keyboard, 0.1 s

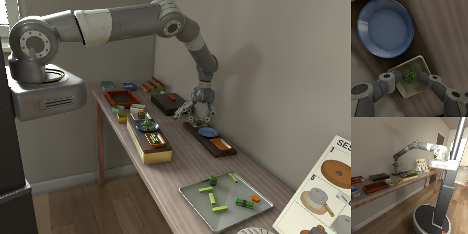R 168 525 1179, 0 100 0, -99 0 10, 29, tips 0 -28 176, 30 121 160, 0 25 178, -30 120 161. Base. Camera 580, 4 40 91, 100 -9 0

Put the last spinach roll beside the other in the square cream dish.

> r3 ring 0 1 -1
